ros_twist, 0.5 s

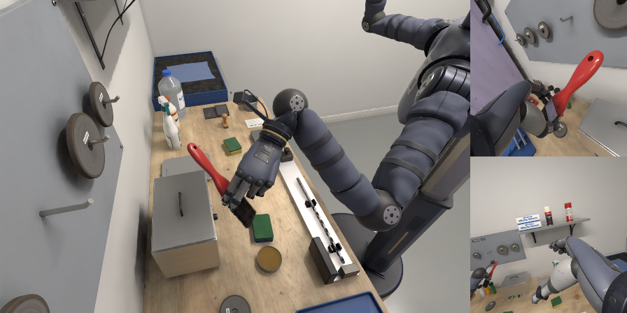R 439 -86 705, 1 85 -52, 89 23 39, 96, tips 15 -12 123, 21 106 124, 4 106 125, -13 107 122, -28 104 102. L 396 665 371, 26 31 -91, 24 -94 -25, 43, tips 16 -17 124, 24 -77 125, 7 -74 125, -10 -43 56, -22 -42 51. Camera 209 933 792, 41 -60 -69, -84 -54 -3

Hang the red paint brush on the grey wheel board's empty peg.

right_twist: {linear: {x: 0.000, y: 0.001, z: 0.000}, angular: {x: 0.00, y: 0.00, z: 0.00}}
right_gripper: {position: 0.096}
right_thumb: {thumb_x: 0.000, thumb_y: 0.000, thumb_z: 0.000}
right_index: {index_x: 0.000, index_y: 0.000, index_z: 0.000}
right_middle: {middle_x: 0.000, middle_y: 0.000, middle_z: 0.000}
right_ring: {ring_x: 0.000, ring_y: 0.000, ring_z: 0.000}
right_little: {little_x: 0.000, little_y: 0.000, little_z: 0.000}
left_twist: {linear: {x: -0.036, y: 0.104, z: 0.058}, angular: {x: -0.17, y: -0.21, z: 0.59}}
left_gripper: {position: 0.029}
left_thumb: {thumb_x: 0.000, thumb_y: 0.000, thumb_z: 0.000}
left_index: {index_x: 0.000, index_y: 0.000, index_z: 0.000}
left_middle: {middle_x: 0.000, middle_y: 0.000, middle_z: 0.000}
left_ring: {ring_x: 0.000, ring_y: 0.000, ring_z: 0.000}
left_little: {little_x: 0.000, little_y: 0.000, little_z: 0.000}
